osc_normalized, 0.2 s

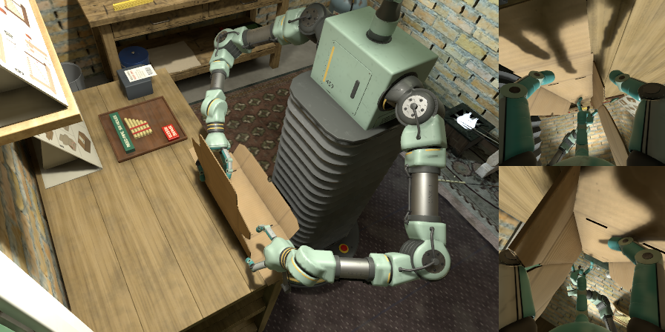R 457 -91 853, 33 77 -54, -93 37 -3, 90, tips 0 -54 147, 45 26 147, -46 27 147. L 467 211 866, 5 -64 -77, 96 25 -14, 92, tips 0 54 147, 46 -27 146, -47 -27 147. Base. Camera 791 547 1860, -36 -49 -79, -86 51 7

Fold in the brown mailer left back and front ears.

[0.000, 0.000, 0.000, 0.000, 0.000, 0.000, -0.52, 0.000, 0.000, 0.000, 0.000, 0.000, 0.000, 0.000, 0.000, 0.000, -0.110, -0.065, -0.018, 0.060, -0.102, -0.125, -0.29, 0.000, 0.000, 0.000, 0.000, 0.000, 0.000, 0.000, 0.000, 0.000, 0.000, 0.000, 0.000]
